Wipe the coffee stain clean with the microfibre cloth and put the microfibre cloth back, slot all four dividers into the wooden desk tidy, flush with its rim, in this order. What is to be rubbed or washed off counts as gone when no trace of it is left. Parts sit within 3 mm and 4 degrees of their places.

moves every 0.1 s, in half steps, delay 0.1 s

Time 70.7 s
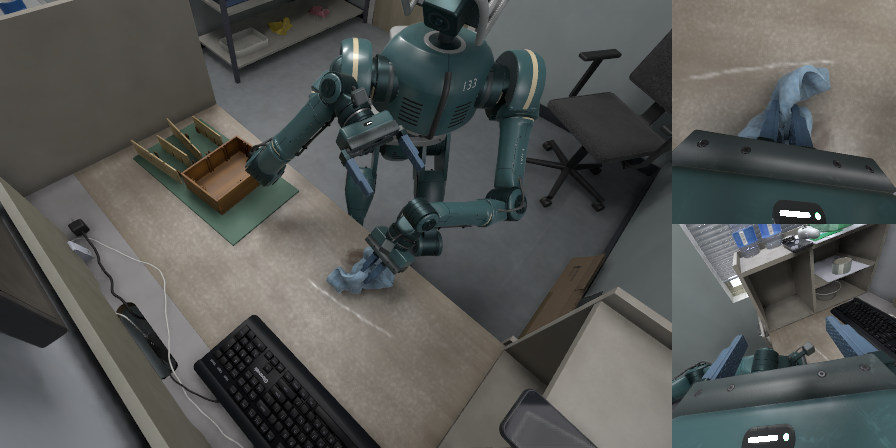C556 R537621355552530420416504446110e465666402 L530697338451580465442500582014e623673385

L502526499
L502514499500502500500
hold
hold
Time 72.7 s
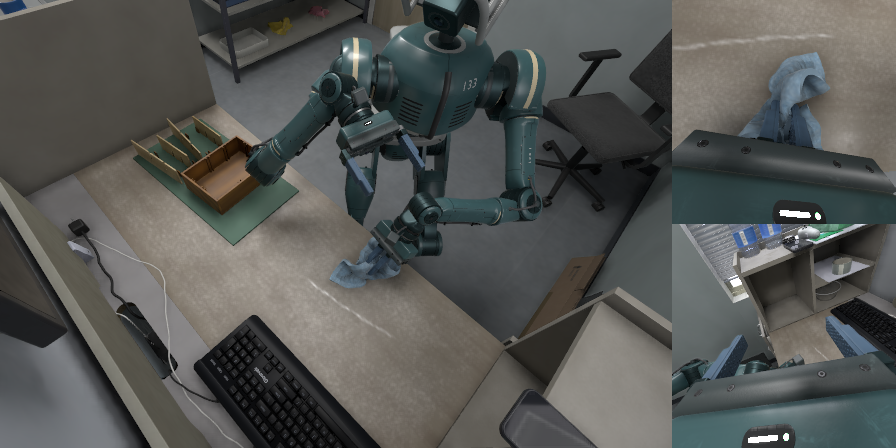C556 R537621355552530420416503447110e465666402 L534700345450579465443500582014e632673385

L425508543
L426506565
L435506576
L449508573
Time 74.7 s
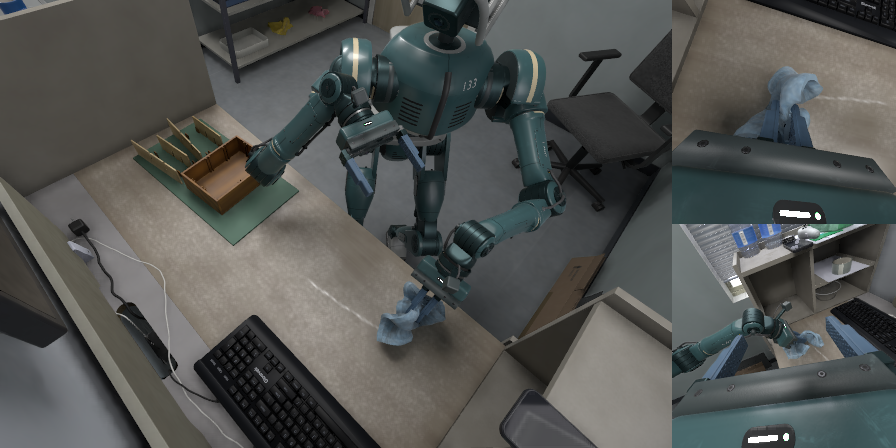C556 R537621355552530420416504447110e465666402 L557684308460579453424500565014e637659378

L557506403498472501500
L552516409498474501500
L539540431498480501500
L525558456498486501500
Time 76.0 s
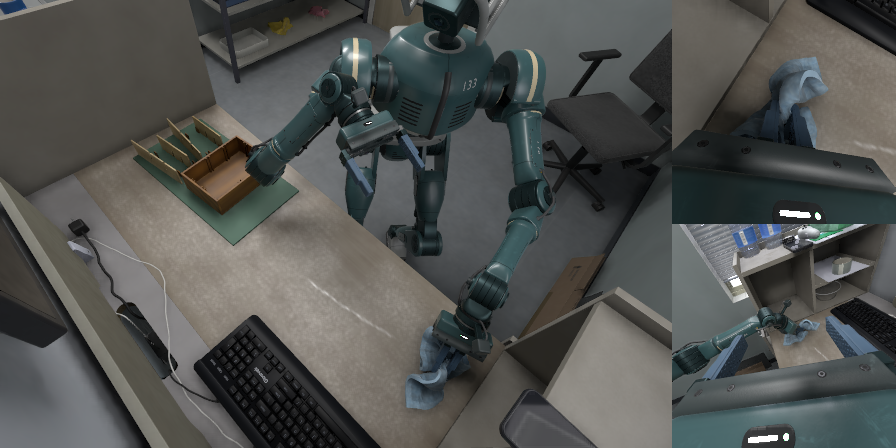C556 R537621355552530420416504447110e465666402 L571699285471578444411500547014e630658377

L500494500500498500533
L500494500
L499494498
hold
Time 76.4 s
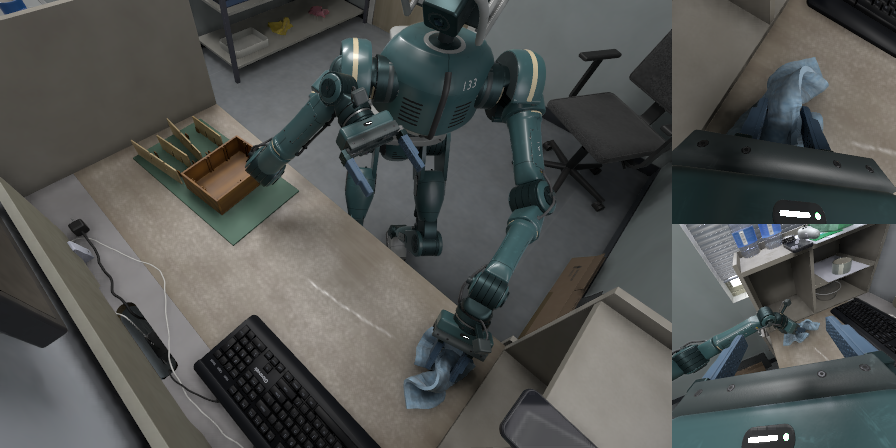C556 R537621355552530420416504447110e465666402 L571698285471578444411500546049e630658377

R496500498501500502500 L498492501
R486500495506504508500 L502478506
R474500489512506516500 L505458506
R464500485517508522500 L507436512
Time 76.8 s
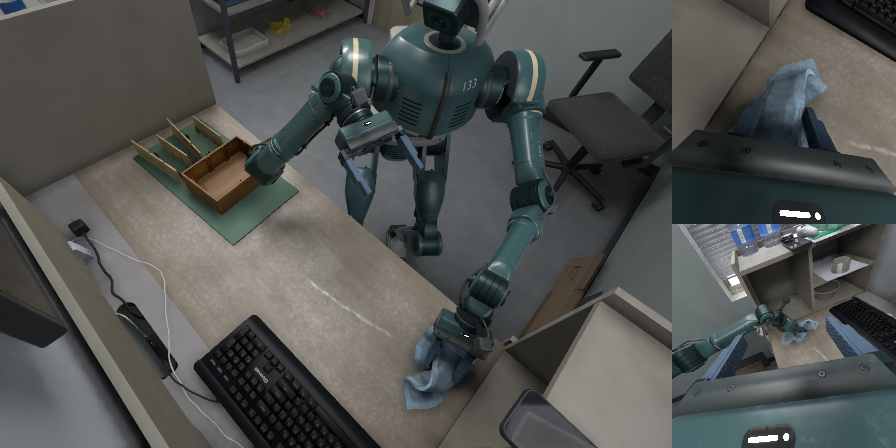C556 R535621354550532420415502447110e464665401 L571696285471578444411500546055e630657377

R454502479518512527500 L509420518e524482495
R452504476519514528500 L510412530
R450508473519514528500e479440498 L513414540
R446514471519514528500e468434514 L515420554
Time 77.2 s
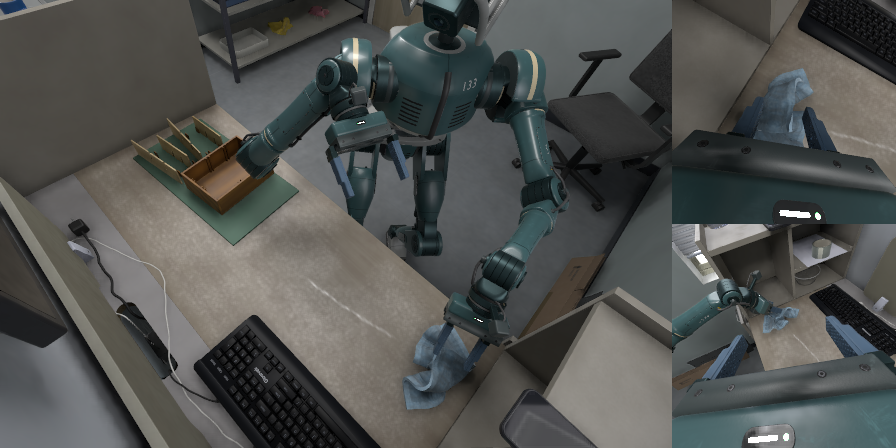C556 R527622350537550422412493454110e461654398 L573680289471578444411500546055e636653376

R442522469516516528500e462438526 L515426564
R436532471516516528500e464452529 L517432570
R428538474516514528500e473468528 L517436570
R420542483517514530500 L516440568
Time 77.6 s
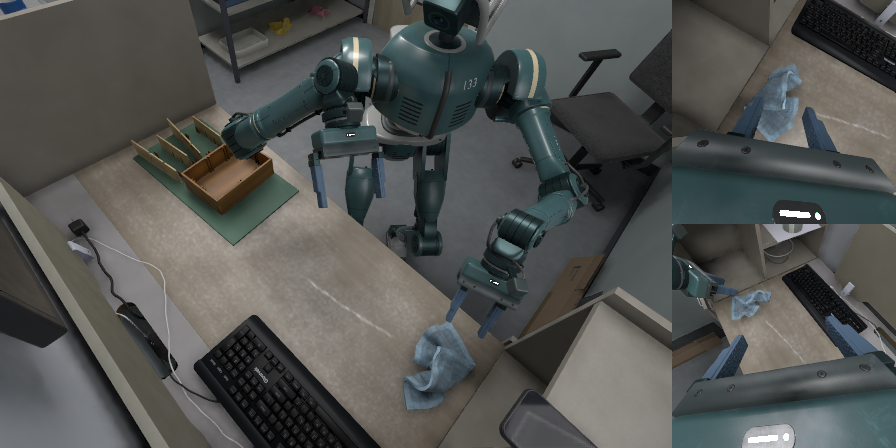C556 R515626344516565426410479462110e454642403 L576664302471577444411500545055e645650376

R418542491516512528500 L514444559
R426538501515510524500 L511458544
R442528503512508519500 L506474528
R470516503 L502490513
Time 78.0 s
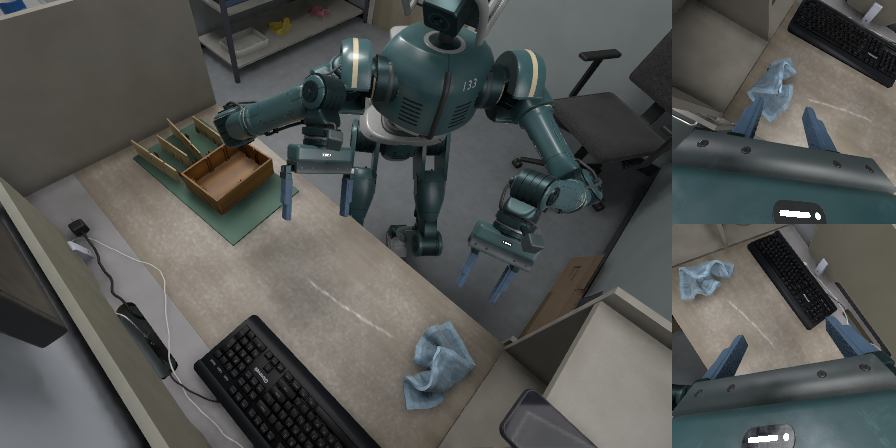C556 R498635341496575434412466466110e450640409 L579652314471577444411500545055e651647377

R491506502
hold
L500500500
hold
hold
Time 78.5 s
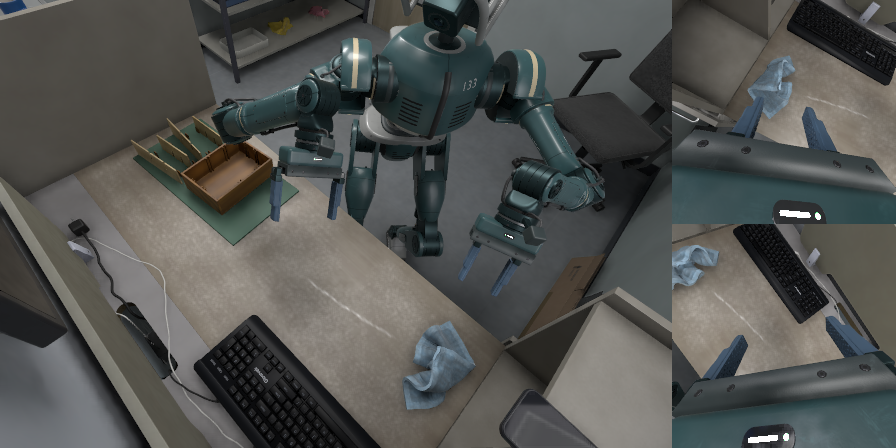C556 R494637342492576436413463467110e448639411 L579651316471578444411500546055e651647377

R500500500 B501500496
B503500486
B505500474
B507500461
B509500450
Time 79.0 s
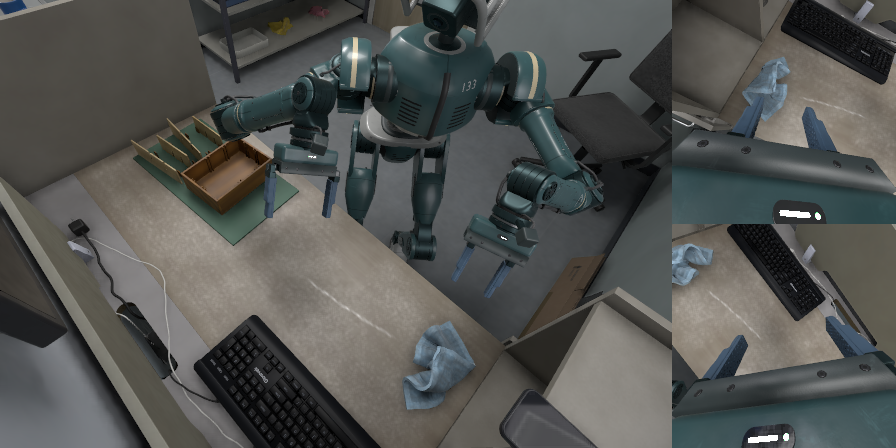C556 R490637344489576436412463470110e447639414 L574651315469578445413500549055e648647373

B512500440
B513500433
B514500427
B515500423
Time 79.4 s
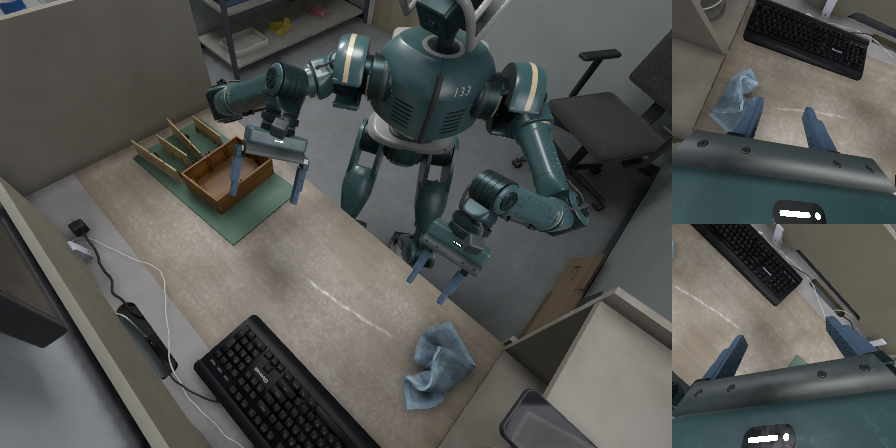C556 R471637354479576439408463485110e440640431 L549651312460578451422500563055e632647357

B515499421
B515499421
B514499424
B514500429
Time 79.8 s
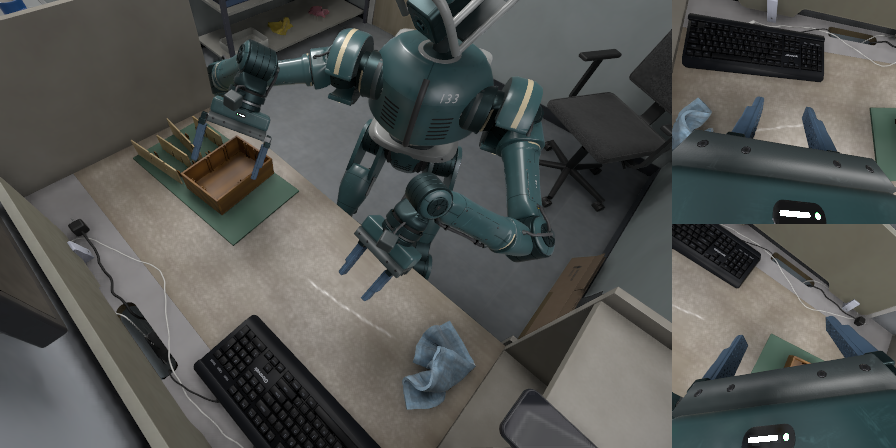C556 R449637374466576445407463506110e436640456 L514651315450578462439500579055e606647340

B512500436
L500500500 B511500444
B509500455
B506500466
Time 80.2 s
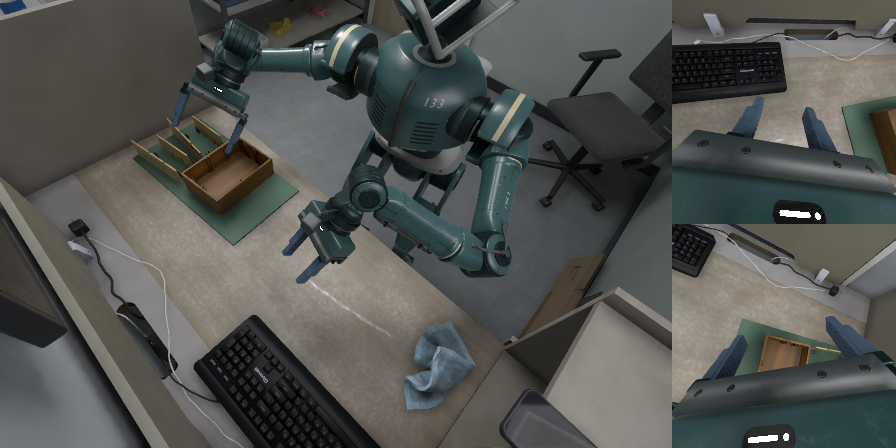C556 R434637394456576453410463524110e437640477 L487651323444578472455500589055e581647330

B504500479
B502500491
hold
hold
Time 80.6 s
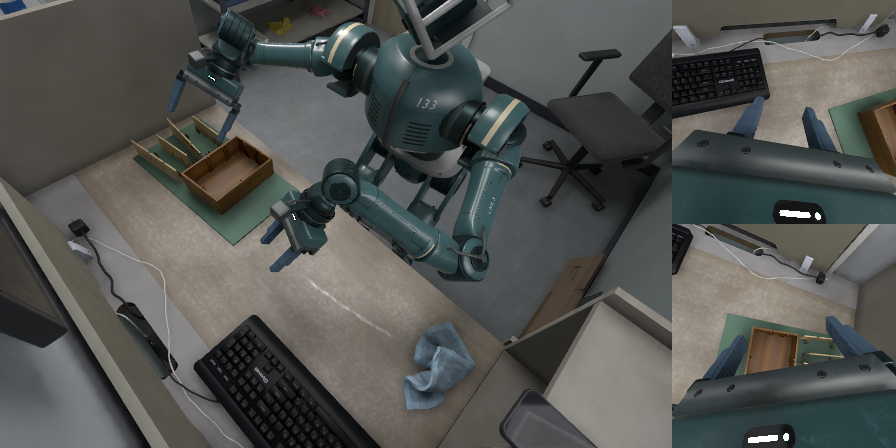C556 R429637402452576456412463530110e438640484 L477651328442578476461500592055e572647328

hold
hold
hold
R490510514507492497460
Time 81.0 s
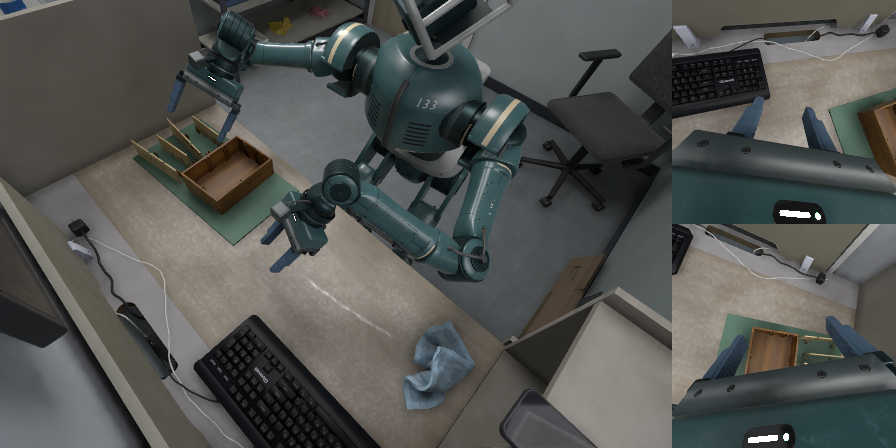C556 R429637402452576456412463530110e438640484 L477651328442578476461500592055e572647328

R479522528511484496460
R468532540518476494460
R465536545520472492460
R464538549522470493460
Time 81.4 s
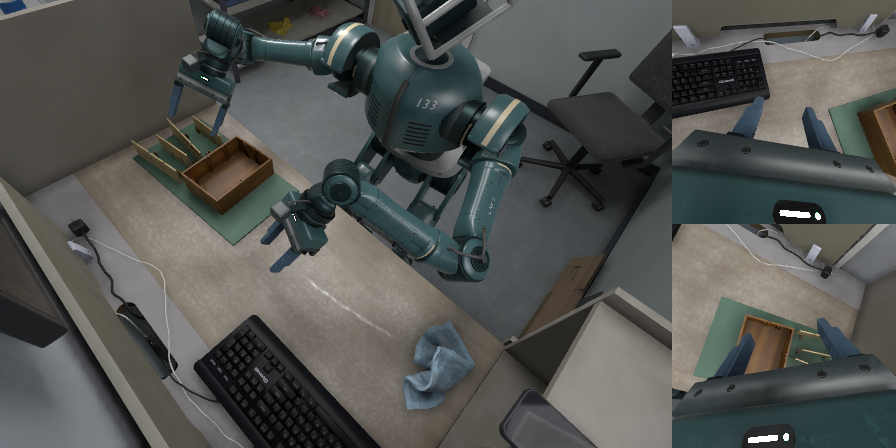C556 R424642408461582458408464515083e440639491 L477651328442578476461500592055e572647328

R464538549522470493460
R464538549522470493460
R464538549522470493460
R464538549522470493466
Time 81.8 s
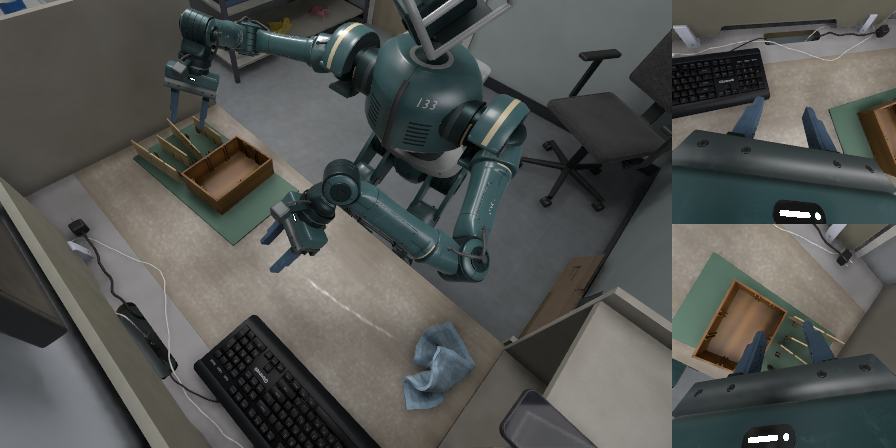C556 R417650418474590465406469489047e443638501 L477651328442578476461500592055e572647328

R466538549525470491500
R466538549525468491500
R463536551522468493500
R463536551522470493500
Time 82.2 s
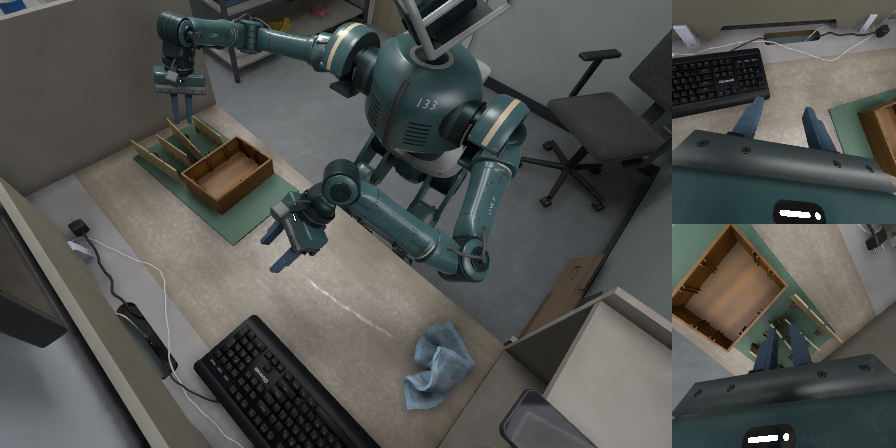C556 R409658429487596476410479463018e444638504 L477651328442578476461500592055e572647328

R463538551524470493500
R463540551524470493500
R461544550522470493500
R465560545520474494500
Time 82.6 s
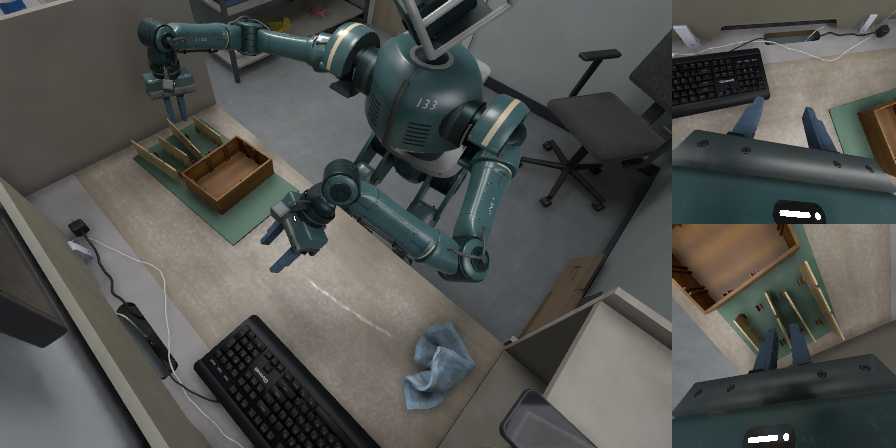C556 R401666440496599491419491442018e444638503 L477651328442578476461500592055e572647328

R470572538517478496500
R484566523
R494548509504496499500
R500524502
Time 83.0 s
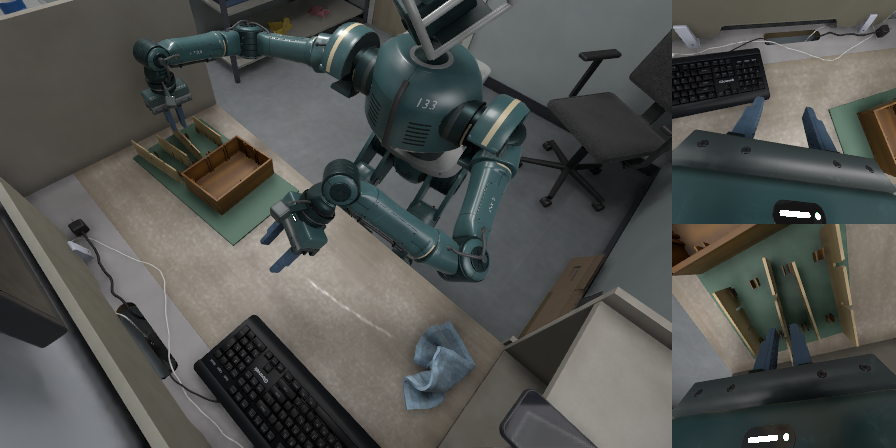C556 R397680446500600500427500431018e444641502 L477651328442578476461500592055e572647328

hold
R500500500
hold
R500502500
R501512502500498500500
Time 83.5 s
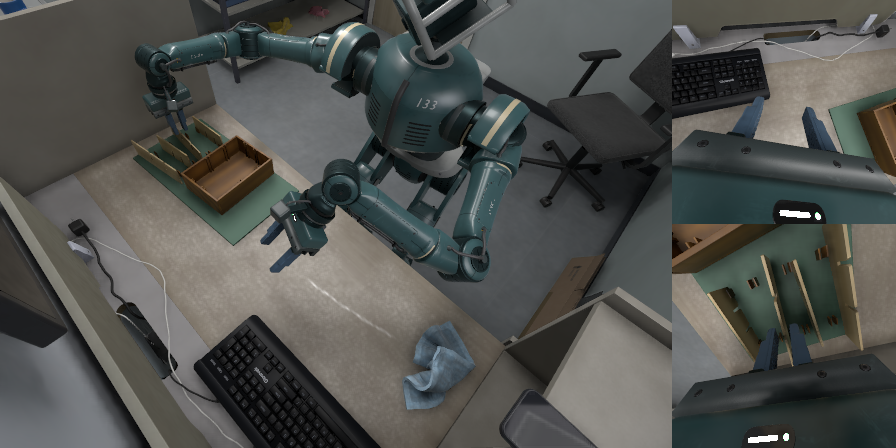C556 R396681446500600500427500431018e444641503 L477651328442578476461500592055e572647328

R503526505
R501538504
R501544502500500498500
R500540500
